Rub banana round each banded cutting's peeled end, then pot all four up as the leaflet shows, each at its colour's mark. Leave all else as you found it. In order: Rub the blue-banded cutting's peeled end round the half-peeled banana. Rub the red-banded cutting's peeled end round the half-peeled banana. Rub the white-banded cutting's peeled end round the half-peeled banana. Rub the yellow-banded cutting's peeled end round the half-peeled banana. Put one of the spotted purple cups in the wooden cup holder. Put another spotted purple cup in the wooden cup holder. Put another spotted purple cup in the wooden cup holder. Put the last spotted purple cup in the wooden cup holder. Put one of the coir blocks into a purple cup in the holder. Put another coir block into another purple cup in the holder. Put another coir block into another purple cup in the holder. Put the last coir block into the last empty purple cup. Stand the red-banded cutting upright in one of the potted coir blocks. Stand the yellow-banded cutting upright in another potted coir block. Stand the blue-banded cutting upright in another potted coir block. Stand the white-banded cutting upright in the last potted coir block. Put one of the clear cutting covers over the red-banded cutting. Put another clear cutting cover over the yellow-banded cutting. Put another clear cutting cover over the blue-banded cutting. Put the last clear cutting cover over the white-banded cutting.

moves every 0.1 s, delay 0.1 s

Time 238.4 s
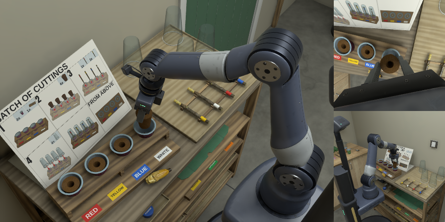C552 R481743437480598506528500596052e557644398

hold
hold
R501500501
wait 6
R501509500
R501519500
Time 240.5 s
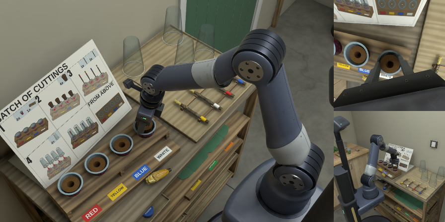C552 R481759438480598506528500596058e550648402

hold
hold
hold
R501484503501499501500
R501469508502498501463
R505462522507496501500
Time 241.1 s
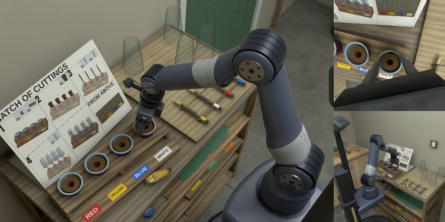C552 R481754439479598507527499596064e553646401

R508465538512494501500
R512474552516491500500
R515484562520488500500
R519490565522487499500
R522493564523486497500
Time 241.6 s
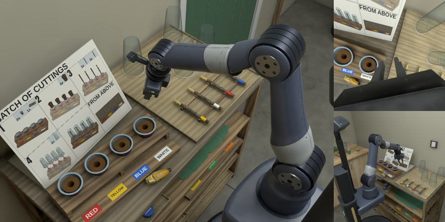C552 R487740464476592529511472596027e560644403

R524493563523485495500
R527491563524483493500
R529489561525482491500
R532488559526481489500
R534488556526479486500
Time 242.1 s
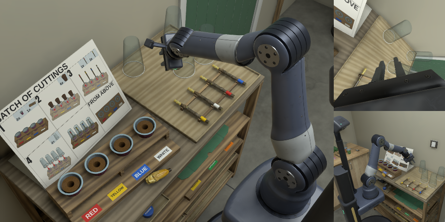C552 R501735498473576559478435573027e564645410

R536487553526477483500
R540487549527475480500
R542488543528473478500
R543491535527471476500
R541494525524471475500
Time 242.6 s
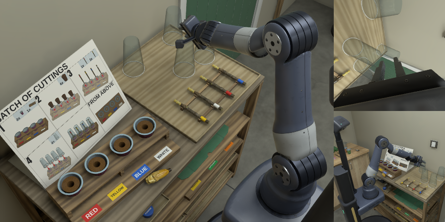C552 R521729524463553576430430515027e572647419

R540498515523471475500
R539504506522471475500
R539513496520470476500
R538521489517470477500
R531530485513474482500
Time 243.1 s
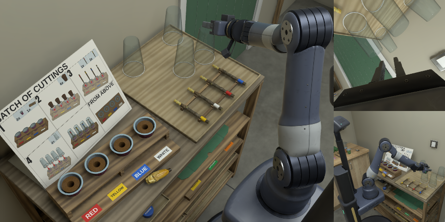C552 R543732528444544570418476449027e585649426

R524539485510479487500
R517543488507486492500
R510542491504492495500
R506542494502496497500
R503542496501498499500
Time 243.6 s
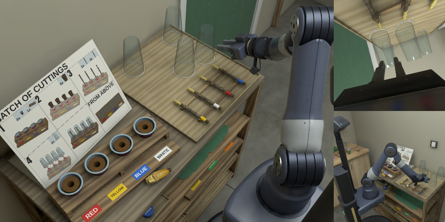C552 R553754522434547558434499425027e591659440

R501536498
R501529499
R500517499
hold
R500499499
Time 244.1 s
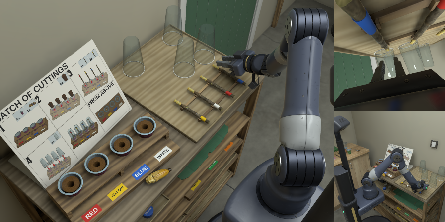C552 R554769521433547558434500424027e592667448

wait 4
R499499499
hold
hold
hold
B497503500
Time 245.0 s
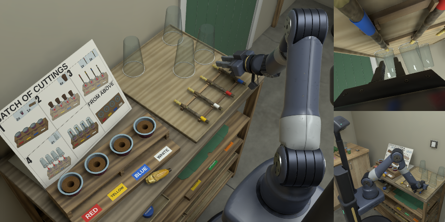C552 R553769521433547558434500425027e591666448

B488511500
B476522500
B466530500
B463533500
B465532500
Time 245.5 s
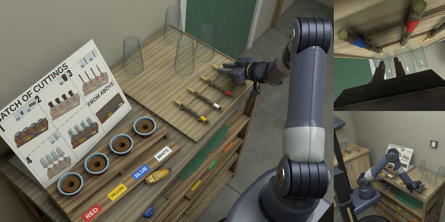C552 R554769506433547558434500424027e592666430

B473525500
B484514500
hold
hold
hold
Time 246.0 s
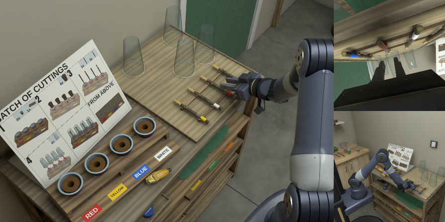C552 R555769493433547558434500425027e593666420

hold
hold
hold
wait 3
R496509502
R492519505500501499500
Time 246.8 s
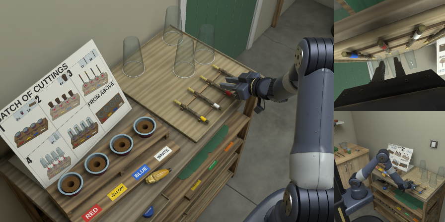C552 R554769493433547558434500425027e592668421

R491522507
R493518506
R495512504501500500500
R497507502
R499503500
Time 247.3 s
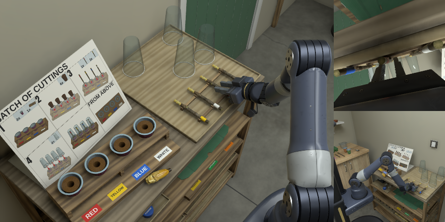C552 R550779496434547559434501425027e590675427

hold
hold
R500499500500500500473
hold
R500500499
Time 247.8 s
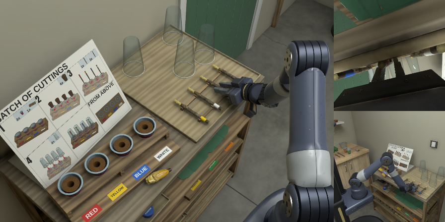C552 R550779497434547559434501425016e589675427

hold
hold
hold
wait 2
R496485495498502501500
R491470487495505502500
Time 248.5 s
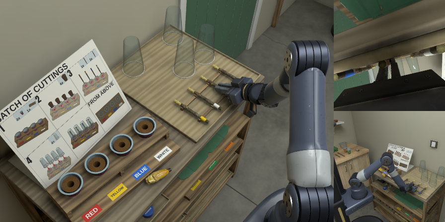C552 R550777496434547559433499426011e589673425

R480466472489510503500
R470472458484515505500
R465475451481518506500
R464477449480519506500
R463477452481520507500
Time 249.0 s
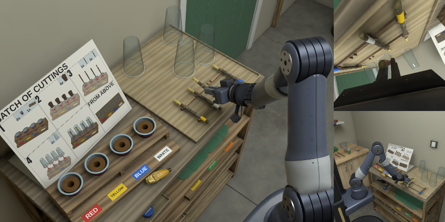C552 R534762475446559560417474451011e576652402

R461476454480521507500
R457476458480521508500
R455476462481522509500
R456478465482521509500
R458480465482519508500
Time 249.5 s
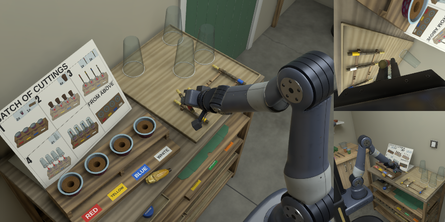C552 R511749453459573555413451500011e570642377

R458482463482518508500
R458482461482517509500
R459481460482516508500
R461481461482515507500
R460481459482515507500
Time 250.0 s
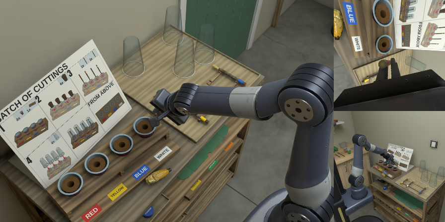C552 R489738431464584541428447544011e567641368

R461482460483514506500
R460481459482513505500
R460481460482513505500
R460480463483513505500
R457480465483514505500
